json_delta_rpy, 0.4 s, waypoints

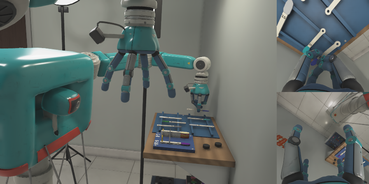R 405 -141 257, 0 0 -100, 0 100 0, 126, tips 0 -73 123, 72 0 123, 0 72 123, -72 0 123. L 512 519 48, 1 0 -100, -100 -7 -1, 0, tips 0 -12 106, 10 0 123, 0 16 79, -10 0 123. Base. Camera 546 -604 355, -28 94 -21, 96 29 3

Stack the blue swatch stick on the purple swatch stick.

{"right": {"position": {"x": -0.2, "y": -0.4, "z": -0.1}, "rotation": {"roll": 0.0, "pitch": -0.1, "yaw": 0.0}}, "left": {"position": {"x": -11.2, "y": -66.1, "z": 20.0}, "rotation": {"roll": 0.0, "pitch": 0.1, "yaw": 0.6}, "thumb": {"thumb_x": 0.0, "thumb_y": -2.6, "thumb_z": -2.1}, "index": {"index_x": -5.5, "index_y": 0.0, "index_z": -2.5}, "middle": {"middle_x": 0.0, "middle_y": 1.7, "middle_z": 1.3}, "ring": {"ring_x": 4.3, "ring_y": 0.0, "ring_z": -2.1}}, "base": {"forward": 0.7, "left": 0.0, "turn_left": 0.0}}
